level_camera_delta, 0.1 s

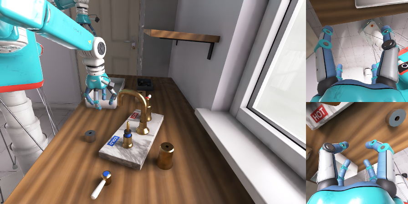R -185 281 537, 5 99 11, -100 5 -4, 56, tips 0 -34 123, 35 0 123, 0 34 123, -35 0 123. L -425 80 1017, 0 100 0, 67 0 -74, 126, tips 0 73 123, 73 0 123, 0 -73 123, -73 0 123. Base. Camera 379, 4 44 90, 100 -9 0

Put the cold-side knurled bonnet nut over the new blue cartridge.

R494504447493503503501t500500500i500500500m500501500r500500500 L500500500500500500500 B500500500
